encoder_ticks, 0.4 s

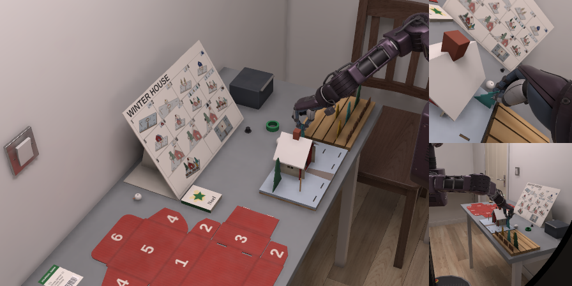R joints 96 35 -114 112 43 -53 81, 522 -39 90, 6 4 -100, 95 31 7, 0, tips 13 33 104, 20 44 106, 5 44 105, -9 35 47, -18 35 43. Torso joints 629. Base. Camera -381 1155 1242, 57 -53 -63, -71 -71 -5
3136,2444,755,3318,2541,1443,2969,0,13,33,104,20,44,106,5,44,105,-9,35,47,-18,35,43,629,0,0,2048

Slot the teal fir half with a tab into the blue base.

3135,2444,754,3318,2541,1443,2969,9,12,27,104,20,52,106,5,51,105,-9,35,47,-18,36,43,629,0,0,2048
